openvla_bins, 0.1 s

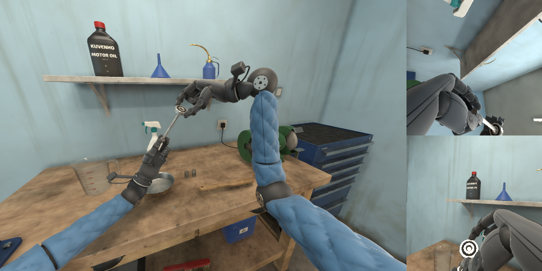R -58 -84 412, -75 63 17, -47 -70 54, 20, tips 17 20 124, 25 68 125, 6 44 68, -13 42 60. L -149 18 472, 48 -75 -46, -22 40 -89, 7, tips 17 -35 123, 24 -57 124, 6 -61 124, -14 -43 57. Head -20 19. Camera 1323, 0 -94 -33

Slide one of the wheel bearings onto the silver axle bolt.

128 128 128 128 128 128 13 128 128 128 128 128 128 128 128 128 128 128 128 128 128 128 128 128 128 0 128 128 128 128 128 128 128 128 128 128 128 128 128 128
